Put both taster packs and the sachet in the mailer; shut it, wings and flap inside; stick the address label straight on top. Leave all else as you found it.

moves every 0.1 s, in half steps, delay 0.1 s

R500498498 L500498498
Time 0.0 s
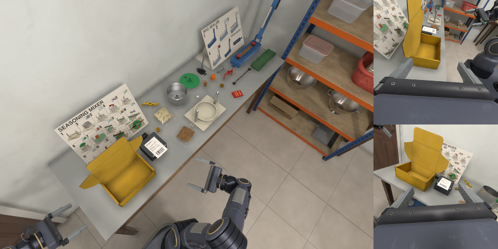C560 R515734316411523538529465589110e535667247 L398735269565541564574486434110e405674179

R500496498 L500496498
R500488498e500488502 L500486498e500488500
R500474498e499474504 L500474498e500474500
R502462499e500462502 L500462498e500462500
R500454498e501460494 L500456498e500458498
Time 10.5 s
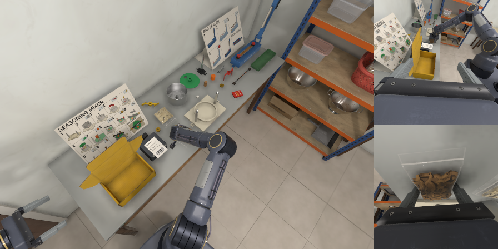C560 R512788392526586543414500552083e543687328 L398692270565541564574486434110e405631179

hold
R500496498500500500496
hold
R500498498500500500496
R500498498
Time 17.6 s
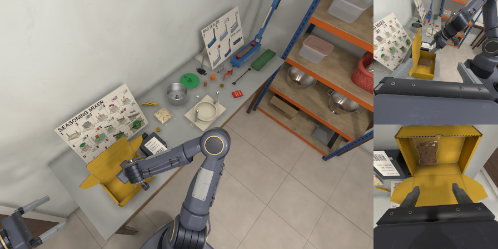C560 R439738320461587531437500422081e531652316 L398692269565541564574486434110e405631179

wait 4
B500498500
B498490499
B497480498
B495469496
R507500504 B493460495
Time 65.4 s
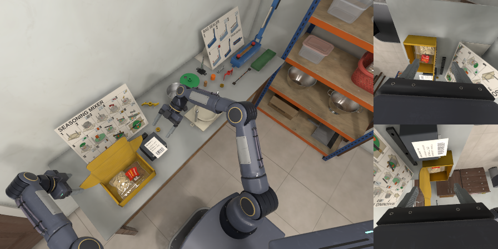C560 R476733367448564444573500432088e560664351 L391729300525593526427500568080e436672234

hold
hold
R482506498500500500460 L506512501500500500460
R459512500500500500460 L509524504500500500460
R438520501500500500460 L511532505500500500460
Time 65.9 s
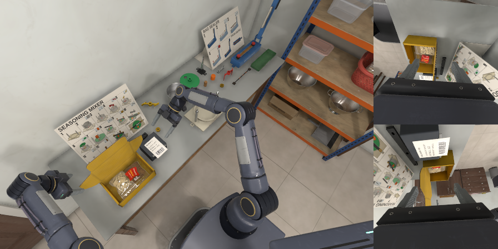C560 R471735367448564444573500432088e556667352 L391731301525593526427500568080e436672234

R430524501 L511530505
R427526496500500502460 L509528506500500502460
R430530491 L511528507
R443534480 L513528507
R460534472 L511528507502500500482
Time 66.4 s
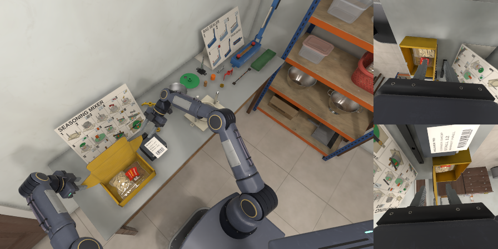C560 R453743366448564443573499432040e541680351 L393739303524594526427500568040e436673234

R472530472 L509524504
R479526476502500500488 L507520504
R488516483 L505514503
R493510488 L506508501
L504502499
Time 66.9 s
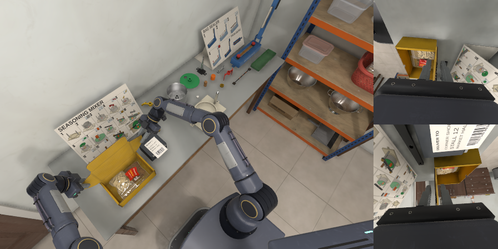C560 R447749361448564444573500432022e538683350 L395745304524593526427500568022e435674234

hold
hold
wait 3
L502498500
hold
hold
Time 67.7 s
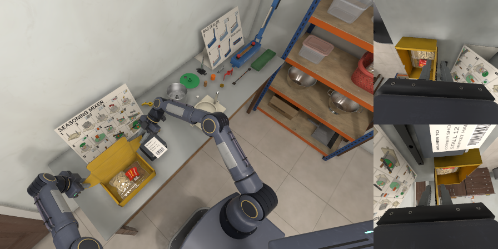C560 R447749361448564444573500432022e538683350 L395745304524593526427500568022e435674234

hold
R502498499500500500478 L502498499500500500478
hold
hold
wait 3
R503500497500506500500 L505498497500494500500
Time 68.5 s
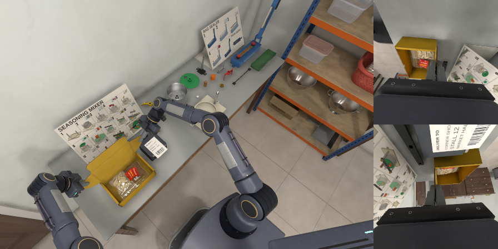C560 R447749361448564444573500432002e537683350 L395745304524593526427500568002e435674234

R506498493500516500500 L508498494500486500500
R509498490500524500500 L510498492500476500500
R509498488500530502500 L513498491500470500500
R510498486500534502500 L513498491500466500500
R510498484500534500500 L515498491500464500500
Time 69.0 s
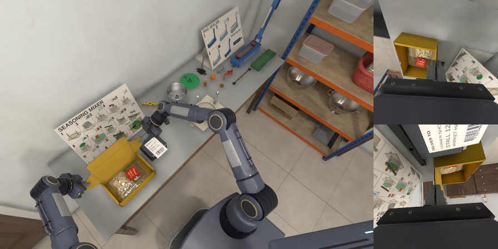C560 R449749359438564455558500419002e547672351 L397745303519593531415499553002e437666228

R510498484500534500500 L515498491500464500500
R508500483500536502500 L516498494500464500500
R508500483500536502500 L516498496500464500500
R506498483500534502500 L516498496502464500500
R504498483500534502500 L516498496502464500500
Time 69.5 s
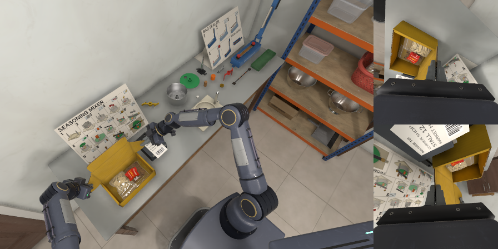C560 R451749355426564479528501404002e555663349 L400745302507593536402499522002e442657224

R504500483500534502500 L517498496500466500500
R504500483500534502500 L517498498502466500500
R502500482501532502500 L517500498502466500500
R502500482501534502500 L516500500502466500500
R500500482500534502500e504532517 L516498500502466500500
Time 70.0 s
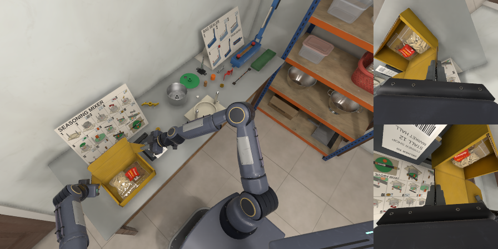C560 R452749350422563505495502400002e559665352 L404745301494592538401498489002e448649225

R500500484500534502500e494536517 L516498502502466500500
R498500483500532502500 L516498502502466500500
R498502483501534502500 L516500502504464501500
R496502483501534504500 L516500504504466501500
R496500484501534504500e456526495 L516500504504466501500
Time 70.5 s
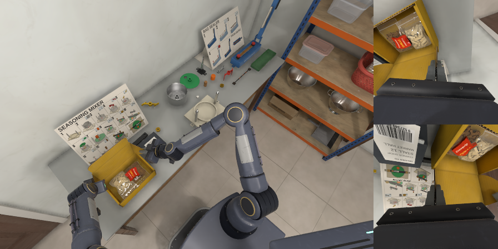C560 R451750347426561528466502406002e556671354 L407745301483592536408498460002e455644230

R494500484499532504500e452524492 L516500504502466500500
R494500484499534504500e446522487 L515500506502466500500
R493500486501534504500e443520482 L515500506504466501500
R491500485501534504500e441522479 L513502505504464499500
R491500485501534504500 L513500507504466499500
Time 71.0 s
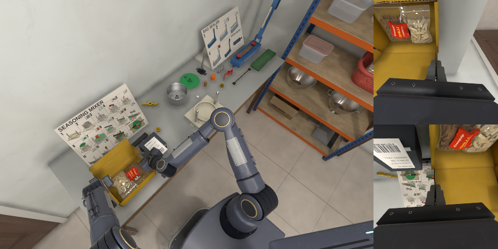C560 R449750342439558553435500424002e540678350 L411746303469590530429499430002e469640242

R491502487501534504500 L513500507504466501500
R491502487501534506500 L513500507506466501500
R499504487506524510500 L514504503509474506500
R507510487515510516500 L516510492515490514500
R515516487521498522500 L519514482519502521500
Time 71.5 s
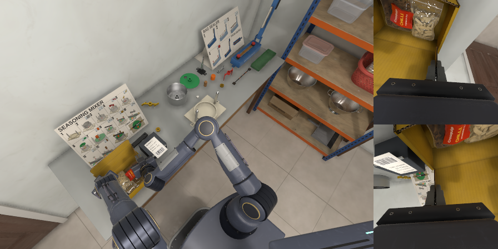C560 R448751339452552570417497445002e527683343 L414747305459587527451503413002e481640252

R517518488523492522500e486534499 L517518480519508523500
R517520490526490521500e484540498 L515520481519510525500
R516520492528490521500e481542495 L515522481519510525500e514522534
R516518494524488518500 L513520481517512525500e504528534
R514518495523488514500 L511520482513512522500
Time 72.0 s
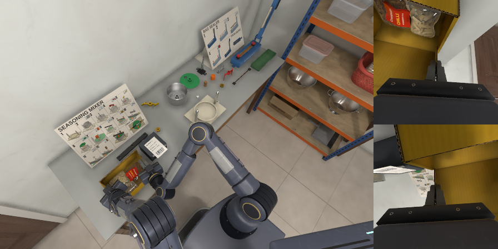C560 R451756337439528574422493438002e524691343 L418751301444570544443506418002e486642258

R509512496518492511500 L507514487509510515520
hold
R502500499 L503502497500500500500
hold
hold
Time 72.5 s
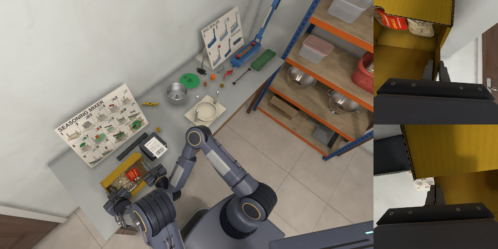C560 R453759336432514572427495432002e522696342 L419754298439560552437504422022e486647264

hold
L510488492
L526472478
L523458458498512501540
L501452438492530506540
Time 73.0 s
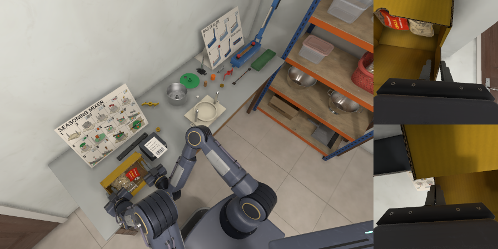C560 R453759336432514572427495432002e521696342 L422751295440560552437504423022e487642258

L474454438488542507540
L461458456488548507540
R500498498 L460460472488548507527
L463458491487546509500
L469454509487546509500
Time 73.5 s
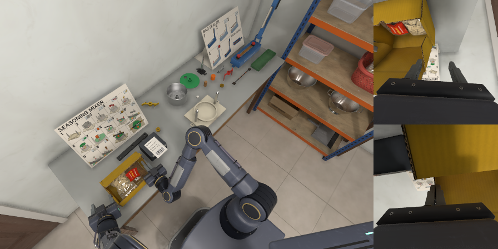C560 R453759336432514572427495432002e522696342 L415739284459563566412492453071e471632228

L470452521487546509500e487498470
L468446529487550511500e501504515
L470440538485556511500e501510537
L476442539483558510500
L485444544481562512500
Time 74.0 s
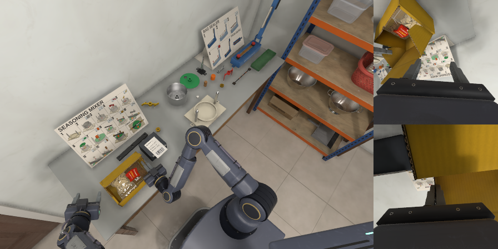C560 R453759336432514572427495432002e521696342 L405725291486569571402480499071e469634229

L515464557483558510500
L548482572485554509500
R504498501502496500500 L571496579487548509500e517516558
R504498501504494499500 L581502580489542510510e525514558
R505498503505494497500 L583508572490536506500
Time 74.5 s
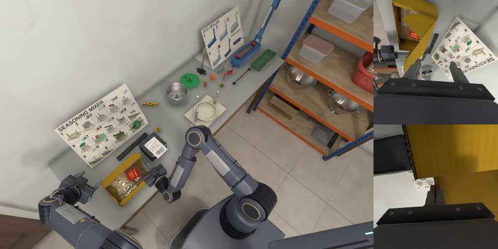C560 R453759336431514571428496431002e522695342 L415719309512579560416476549071e471638243

R504498501502494499500 L580514561491534504500
R502498500502496500500 L563526528492522500500
L547538495493510496500
L530546479492502492500
L523554481490500489500
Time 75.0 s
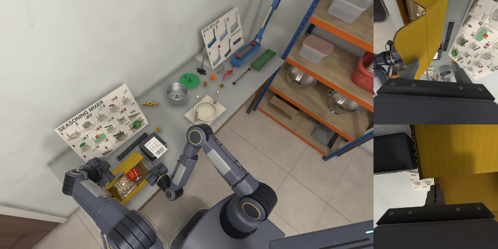C560 R454759337429513569430498428002e523694342 L431725317524583550429480567080e475641249

L516560485490500489500
L511564488490500489500
L502560499490498489500
R502498499 L492558508490498489500
L485546513492500492500
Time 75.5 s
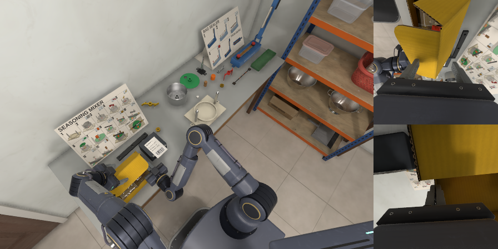C560 R454759337429513569430498428002e522694342 L433740315533585542427495568081e469650256

L482534514495500495487
R500498498500500500500 L487520509499498498500
L496512501500498500475
L503506497
R503498497 L503504495
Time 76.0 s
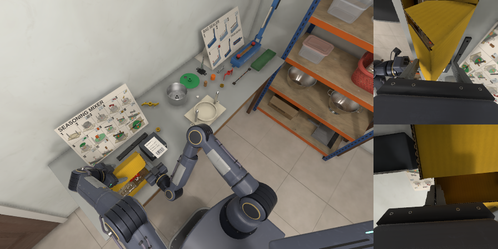C560 R454759337429514569430499429002e523694342 L431747318537585538427501569068e466656260

L502500499
hold
hold
L505498495502500500496
R501498496500498502514 L510496492
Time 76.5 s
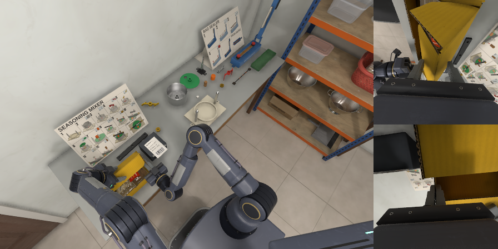C560 R454759337429514569430499429002e522694342 L431747317536585538427500569057e467655259

L508496494500500500495
L505498497
hold
hold
hold
